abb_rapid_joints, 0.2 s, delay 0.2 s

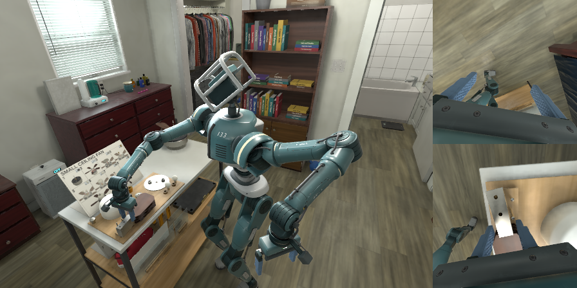R joints 78 10 -92 54 -98 80 3, 577 -77 78, 0 -1 -100, 65 -76 1, 44. L joints 46 128 -63 120 109 -69 75, 210 528 231, 1 -1 -100, 99 -16 1, 110. Torso joints 433. Base. Camera 559 822 906, -41 -77 -49, -87 49 -4
T_ROB_R: MoveAbsJ [77.9,10.5,-92.0,53.8,-97.6,79.9,3.3], vmax, fine, tool0;
T_ROB_R: g_MoveTo 44.3;
T_ROB_L: MoveAbsJ [46.0,128.3,-62.9,119.7,108.9,-69.0,75.0], vmax, fine, tool0;
T_ROB_L: g_MoveTo 110.0;
Set_torso [433.0];
Set_base [0.0,0.0,0.0];

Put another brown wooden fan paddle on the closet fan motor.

T_ROB_R: MoveAbsJ [77.9,10.5,-92.1,53.8,-97.6,79.9,2.9], vmax, fine, tool0;
T_ROB_R: g_MoveTo 0.0;
